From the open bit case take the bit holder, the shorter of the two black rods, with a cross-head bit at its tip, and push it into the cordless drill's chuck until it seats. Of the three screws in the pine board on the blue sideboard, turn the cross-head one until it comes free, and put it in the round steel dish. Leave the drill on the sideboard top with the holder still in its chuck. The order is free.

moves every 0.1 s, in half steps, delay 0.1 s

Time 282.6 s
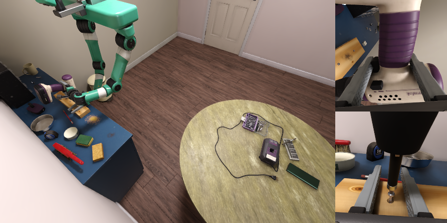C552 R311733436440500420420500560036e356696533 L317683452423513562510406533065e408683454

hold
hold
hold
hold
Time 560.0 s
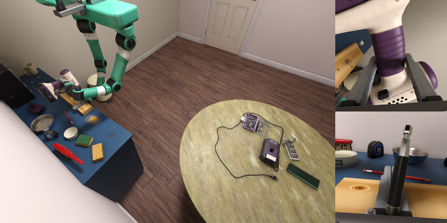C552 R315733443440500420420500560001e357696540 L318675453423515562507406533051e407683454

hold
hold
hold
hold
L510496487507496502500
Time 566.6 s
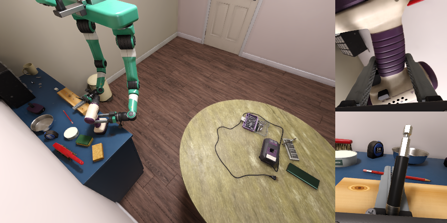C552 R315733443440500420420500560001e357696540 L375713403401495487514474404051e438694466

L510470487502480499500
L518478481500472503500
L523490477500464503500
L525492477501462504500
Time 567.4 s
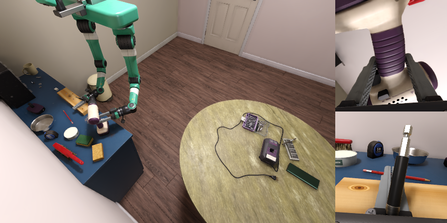C552 R315733443440500420420500560001e357696540 L381710397412497453546473415051e438696483

L528494478501460502500
L528494478501462502500
L528492480501464502500
L526494482501466502500
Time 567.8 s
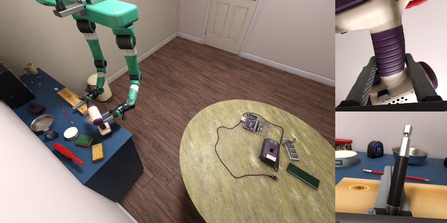C552 R315733443440500420420500560001e357696540 L385710394425498434564474428051e438696492

L519498485500474503500
L513502490500482503500
L505510493
L502512496
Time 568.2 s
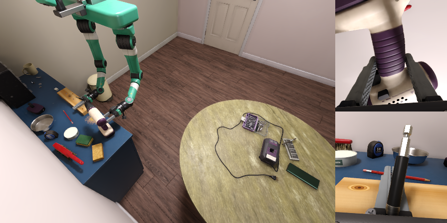C552 R315734443440500420420500560001e357696540 L389711392436498423574473439051e440696496

L500512497
L499508498
hold
hold
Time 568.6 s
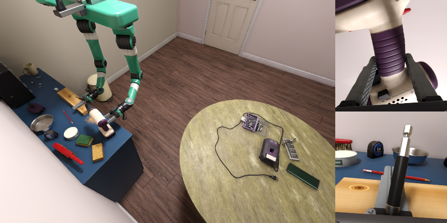C552 R315733443440500420420500560001e357696540 L389713391436497423575474439051e440696496

hold
hold
L499496498501500502500
hold
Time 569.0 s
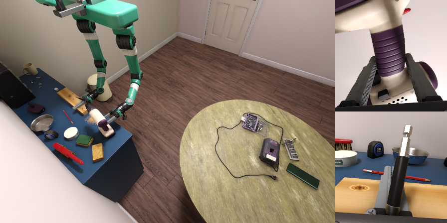C552 R315734443440500420420500560001e357696539 L389713391436497423575474439051e440696495

hold
hold
hold
hold
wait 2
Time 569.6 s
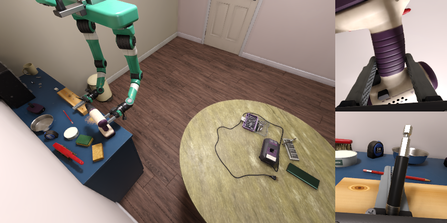C552 R315733443440500420420500560001e357696540 L389713391436497423575474439051e440696495

L500500500500500500515
hold
hold
hold
hold
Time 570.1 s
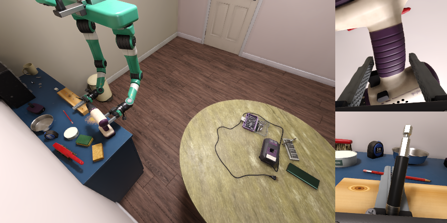C552 R315733442440500420420500560001e357696540 L389713391436497423575474439066e440696495

hold
hold
hold
L502500503500500500503
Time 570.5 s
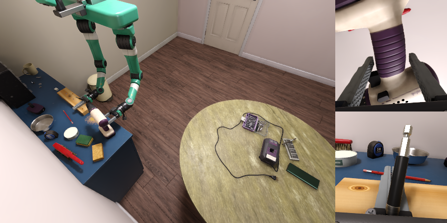C552 R315733442440500420420500560001e357696539 L389713391436497423575474439066e440696496

L516504520499500498500
L532506541
L550506560
L558504569499500498460
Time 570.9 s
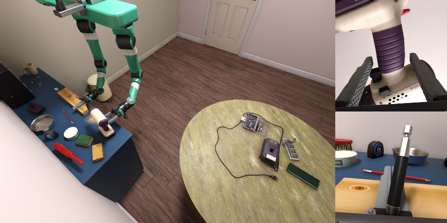C552 R315733442440500420420500560001e357696540 L392714395436497423575474439069e440695498

L552500571496502498460
L536496568492506496460
L509486562483512491471
L484478557473520486500
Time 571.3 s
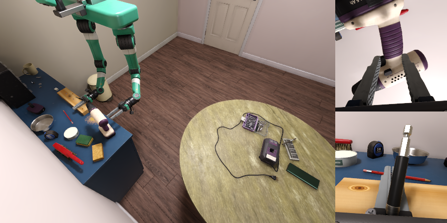C552 R315733443440500420420500560001e357696539 L400714407435497424573471439032e435693508

L464472554466524483500
L456470553463528483500
L453470553462528482500
L453470553462530482500
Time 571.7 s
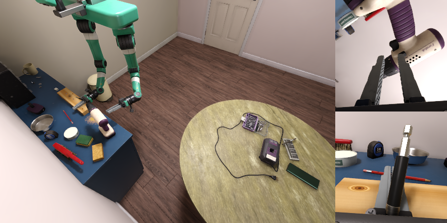C552 R315733442440500420420500560001e357696539 L395709416425490435561453437025e433692511

L453472553461530480500
L453472553462530482500
L453472553462528482500
L454472555462528482500
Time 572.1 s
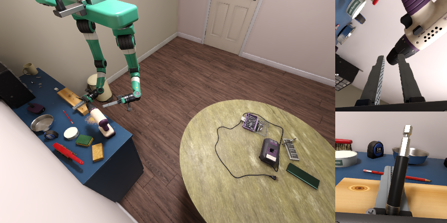C552 R315733442440500420420500560001e357696540 L387705425414487451544433440025e434692511

L454474555462528482500
L454474555463528479500
L456474553464528480500
L455474556464530480500
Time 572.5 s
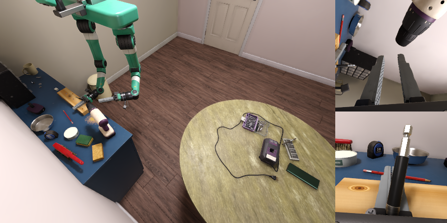C552 R315733442440500420420500560001e357696540 L379700434406489468527417451025e436692511

L457476555462530482500
L456476553462530482500
L456478553462528482500
L457478552462528482500
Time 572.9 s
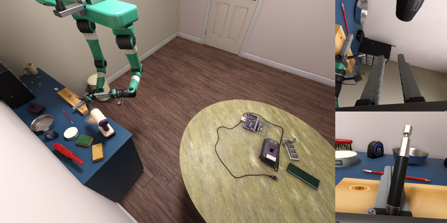C552 R315733442440500420420500560001e357696540 L371696443401495486510406467025e440692511

L459482548462528482500
L460488542461528483500
L459496532460528486500
L460502527460528486500
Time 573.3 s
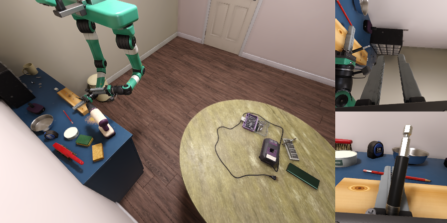C552 R315733442440500420420500560001e357696540 L364694451400505502495401488025e443693507

L461510518460528486500
L462516513459528487500
L462520507460528488500
L464522506458528490500
